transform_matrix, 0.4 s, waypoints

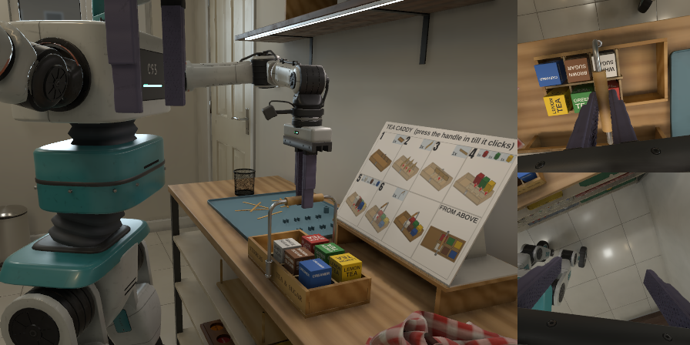R 288 -359 417, 0 0 -100, 0 -100 0, 128. L 457 63 183, 0 0 -100, -49 87 0, 17. Base. Camera 454 -798 432, -11 97 -21, 99 11 1
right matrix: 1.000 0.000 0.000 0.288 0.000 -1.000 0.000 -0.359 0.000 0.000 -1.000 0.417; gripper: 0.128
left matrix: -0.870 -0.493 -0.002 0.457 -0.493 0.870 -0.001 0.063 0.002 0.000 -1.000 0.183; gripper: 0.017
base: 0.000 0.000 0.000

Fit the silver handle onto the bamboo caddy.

left matrix: -0.874 -0.486 -0.002 0.457 -0.486 0.874 -0.001 0.063 0.003 0.000 -1.000 0.181; gripper: 0.000
